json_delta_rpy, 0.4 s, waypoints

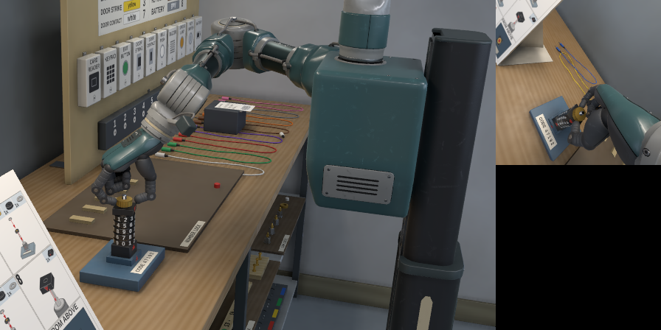R 433 14 128, -1 -1 -100, 86 51 -1, 17, tips 17 24 106, 17 70 107, 6 44 65, -10 42 58, -22 41 52. Base. Camera 16 1088 605, 17 -93 -32, -98 -21 6

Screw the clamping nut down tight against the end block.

{"arm": {"position": {"x": 2.3, "y": 1.6, "z": 3.4}, "rotation": {"roll": 0.4, "pitch": -1.6, "yaw": 38.6}, "thumb": {"thumb_x": -0.1, "thumb_y": -0.4, "thumb_z": -0.3}, "index": {"index_x": 0.8, "index_y": -0.5, "index_z": -0.1}, "middle": {"middle_x": 0.0, "middle_y": -0.3, "middle_z": 7.6}, "ring": {"ring_x": 0.0, "ring_y": -1.5, "ring_z": 4.0}, "little": {"little_x": 0.9, "little_y": -1.7, "little_z": 3.9}}, "base": {"forward": -0.2, "left": -0.1, "turn_left": 0.0}}
